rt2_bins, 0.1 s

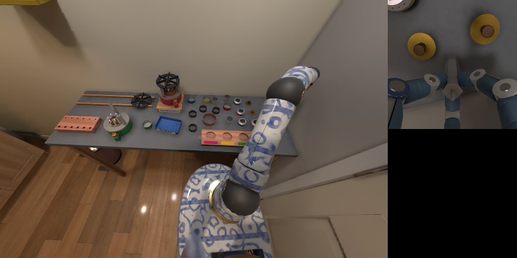R 503 -391 77, 1 -1 -100, 61 -80 1, 13, tips 0 -14 146, 13 7 146, -13 7 146. Base. Camera 11 147 671, 56 -3 -83, -5 -100 0

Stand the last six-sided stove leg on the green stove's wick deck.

0 127 128 137 128 128 128 255 128 128 128 128 128 128 128 128 128 128 128 128
